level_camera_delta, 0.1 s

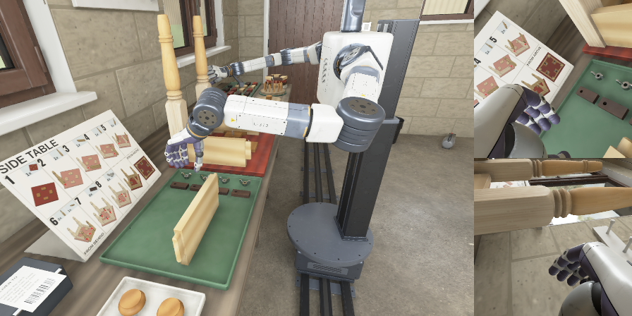R -186 285 1394, -87 47 -14, -15 -52 -84, 60, tips 15 9 124, 21 84 126, 4 84 126, -13 85 121, -27 87 109. L -147 358 632, -6 100 0, 77 5 -64, 36, tips 15 -21 124, 21 -72 125, 4 -72 125, -12 -73 122, -27 -75 109. Base. Camera 1284, -2 47 88, 100 3 0

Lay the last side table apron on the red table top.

R500500500t500500500i500500500m500500500l500500500 L507498455501480497499t500500500i500500500m500500500r500500500l500500500 B500500500
